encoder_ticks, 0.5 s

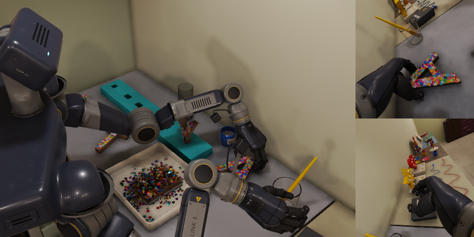R joints 53 51 -61 122 -6 -102 124, 531 -326 218, 88 5 -47, 4 -100 -4, 32, tips 15 23 124, 21 71 125, 4 70 125, -12 71 122, -28 73 109. L joints -6 66 -5 33 39 -84 -60, 642 18 16, -8 -3 -100, -32 95 0, 63, tips 15 -8 125, 24 -85 126, 7 -86 125, -10 -40 66, -21 -39 60. Torso joints 461. Base. Camera 39 -780 926, 33 73 -59, 91 -42 -2
2648,2624,1357,3441,1978,883,3463,32,15,23,124,21,71,125,4,70,125,-12,71,122,-28,73,109,1979,2796,1990,2419,2496,1089,1361,63,15,-8,125,24,-85,126,7,-86,125,-10,-40,66,-21,-39,60,461,0,0,2048

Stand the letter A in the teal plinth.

2648,2624,1357,3440,1977,883,3464,33,15,23,124,21,71,125,4,70,125,-12,71,121,-27,72,110,1980,2795,1991,2422,2496,1089,1361,54,15,-12,125,24,-81,126,7,-81,126,-10,-40,66,-21,-39,60,461,0,0,2048
